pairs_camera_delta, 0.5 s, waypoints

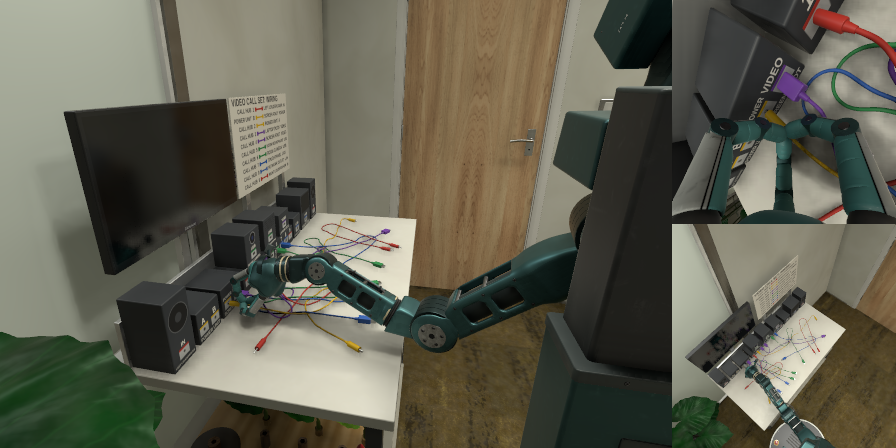R -231 197 923, -64 64 42, 72 69 6, 1, tips 0 -5 134, 9 5 138, -9 5 138. Base. Camera 535, -1 -94 -35

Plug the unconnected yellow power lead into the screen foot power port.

position x=-14 y=-1 z=+4 rotation rx=+0.0 ry=+0.0 rz=+0.2 grip=+6 thumb thumb_x=+0 thumb_y=+12 thumb_z=-9 index index_x=-21 index_y=-12 index_z=-21 middle middle_x=+21 middle_y=-12 middle_z=-21 | base forward=+0 left=+0 turn_left=+0.0
